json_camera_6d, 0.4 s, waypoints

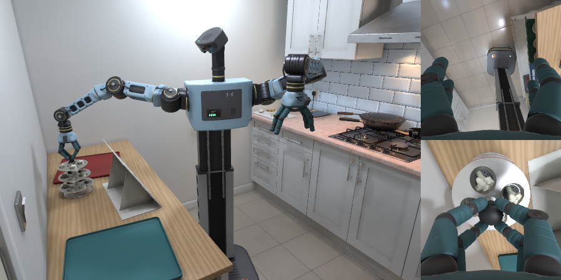R -721 83 1474, 2 94 33, 97 -10 21, 8, tips 19 -12 129, 19 13 130, -19 12 130, -19 -12 130. L 292 -42 1014, 3 94 33, -98 9 -17, 112, tips 19 66 131, 19 -66 131, -19 -66 131, -19 66 131. Base. Camera 760, -3 -94 -33
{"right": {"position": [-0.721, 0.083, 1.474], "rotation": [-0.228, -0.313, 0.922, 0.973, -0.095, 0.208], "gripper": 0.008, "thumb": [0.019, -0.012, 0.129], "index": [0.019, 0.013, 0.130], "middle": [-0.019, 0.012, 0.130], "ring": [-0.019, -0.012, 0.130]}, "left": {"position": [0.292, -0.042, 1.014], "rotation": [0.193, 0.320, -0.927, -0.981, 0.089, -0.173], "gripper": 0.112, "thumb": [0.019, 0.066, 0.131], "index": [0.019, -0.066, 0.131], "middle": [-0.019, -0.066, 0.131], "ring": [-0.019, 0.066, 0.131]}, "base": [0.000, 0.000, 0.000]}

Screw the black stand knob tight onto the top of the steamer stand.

{"right": {"position": [-0.721, 0.083, 1.474], "rotation": [0.761, -0.230, 0.606, 0.648, 0.239, -0.723], "gripper": 0.000, "thumb": [0.019, -0.003, 0.126], "index": [0.019, -0.004, 0.122], "middle": [-0.019, -0.003, 0.123], "ring": [-0.019, 0.004, 0.122]}, "left": {"position": [0.293, -0.042, 1.014], "rotation": [0.193, 0.322, -0.927, -0.981, 0.088, -0.173], "gripper": 0.112, "thumb": [0.019, 0.066, 0.131], "index": [0.019, -0.066, 0.131], "middle": [-0.019, -0.066, 0.131], "ring": [-0.019, 0.066, 0.131]}, "base": [0.000, 0.000, 0.000]}
